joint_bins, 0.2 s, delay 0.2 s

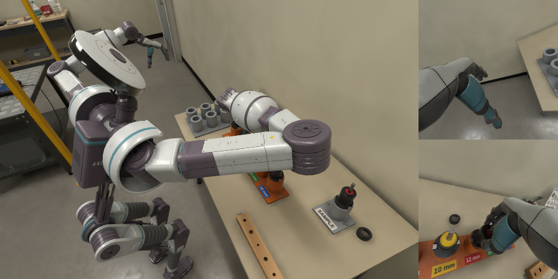R joints 139 52 -111 133 67 -102 134, 600 -233 164, 1 2 -100, 56 -83 -1, 40, tips 20 27 153, 33 88 154, 9 87 154. L joints 96 96 -48 110 88 -70 16, 603 587 330, 0 0 -100, -100 0 0, 119, tips 22 14 152, 30 -130 154, 6 -130 154. Torso joints 386. Camera -46 -740 916, 44 59 -68, 74 -66 -10

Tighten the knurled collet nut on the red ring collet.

129 128 126 127 131 129 131 54 128 128 128 128 128 128 128 128 128 128 128 128 128 128 127 129 255 128 128 128 128 128 128 128 128 128 128
